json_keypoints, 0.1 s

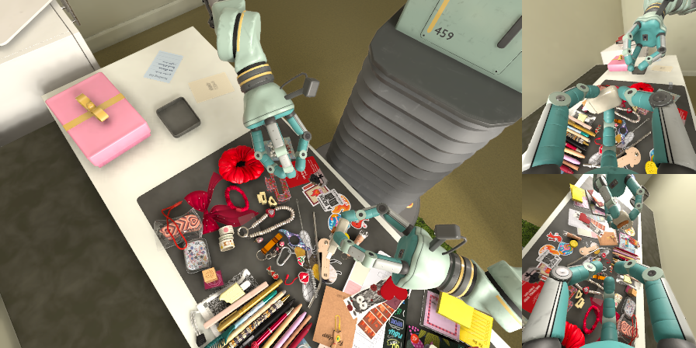R 495 -128 198, 32 79 -52, 94 -31 11, 20, tips 0 -19 146, 15 9 145, -15 9 146. L 526 8 199, 29 -95 -10, -90 -30 31, 31, tips 0 22 145, 21 -12 145, -21 -12 145. Camera 722 -20 664, -36 -27 -90, -66 75 4
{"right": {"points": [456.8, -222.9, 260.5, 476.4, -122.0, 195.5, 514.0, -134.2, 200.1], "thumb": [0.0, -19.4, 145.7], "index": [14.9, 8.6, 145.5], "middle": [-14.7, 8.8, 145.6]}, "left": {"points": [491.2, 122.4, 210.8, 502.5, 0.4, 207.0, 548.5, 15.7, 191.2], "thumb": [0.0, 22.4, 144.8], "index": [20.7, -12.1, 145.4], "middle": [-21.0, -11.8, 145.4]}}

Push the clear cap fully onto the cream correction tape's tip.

{"right": {"points": [437.8, -251.2, 251.2, 453.5, -148.3, 187.2, 495.3, -166.9, 184.0], "thumb": [0.0, -21.4, 146.3], "index": [18.0, 10.2, 146.7], "middle": [-17.7, 10.7, 146.9]}, "left": {"points": [483.0, 118.7, 213.9, 497.9, -0.6, 197.4, 531.7, 10.1, 190.2], "thumb": [0.0, -4.2, 130.7], "index": [-15.1, 6.4, 119.4], "middle": [16.0, 6.2, 119.4]}}
